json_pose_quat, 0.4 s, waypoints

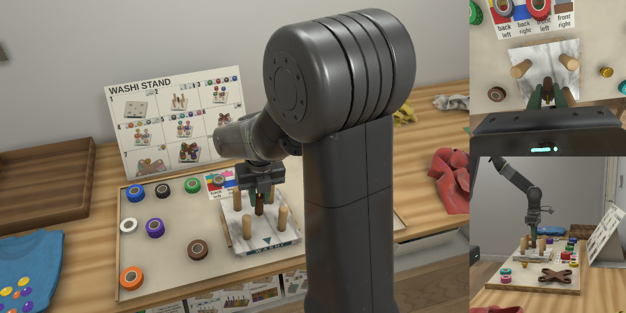R 505 8 113, 0 0 -100, -6 -100 0, 22. Base. Camera 19 176 741, 72 -16 -68, -25 -97 -3
{"arm": {"position": [0.505, 0.008, 0.113], "rotation": [0.002, 1.000, -0.029, -0.001], "gripper": 0.022}, "base": [0.000, 0.000, 0.000]}

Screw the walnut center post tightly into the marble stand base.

{"arm": {"position": [0.505, 0.007, 0.098], "rotation": [0.001, 1.000, -0.029, 0.000], "gripper": 0.013}}
